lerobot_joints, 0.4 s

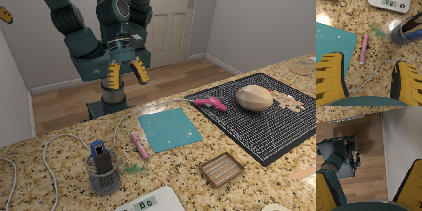R joints 18 -6 -7 107 -20 71 -20, 363 -433 360, 0 0 -100, 0 -100 0, 87. L joints -43 48 -11 88 -40 38 62, 609 -125 232, 49 -1 -87, -1 -100 1, 62. Torso joints 191. Camera 1050 -309 520, -67 43 -61, 51 86 5
{"right_j1.pos": 17.6, "right_j2.pos": -6.2, "right_j3.pos": -7.4, "right_j4.pos": 106.9, "right_j5.pos": -19.9, "right_j6.pos": 71.4, "right_j7.pos": -19.9, "right_grip.pos": 100, "left_j1.pos": -43.1, "left_j2.pos": 48.2, "left_j3.pos": -11.3, "left_j4.pos": 87.6, "left_j5.pos": -40.1, "left_j6.pos": 37.6, "left_j7.pos": 61.5, "left_grip.pos": 72, "t1.pos": 191.2}

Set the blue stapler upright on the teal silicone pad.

{"right_j1.pos": 17.5, "right_j2.pos": -6.2, "right_j3.pos": -7.4, "right_j4.pos": 106.9, "right_j5.pos": -20.0, "right_j6.pos": 71.5, "right_j7.pos": -19.8, "right_grip.pos": 100, "left_j1.pos": -54.9, "left_j2.pos": 64.0, "left_j3.pos": -24.3, "left_j4.pos": 77.7, "left_j5.pos": -49.1, "left_j6.pos": 27.3, "left_j7.pos": 80.7, "left_grip.pos": 70, "t1.pos": 191.2}
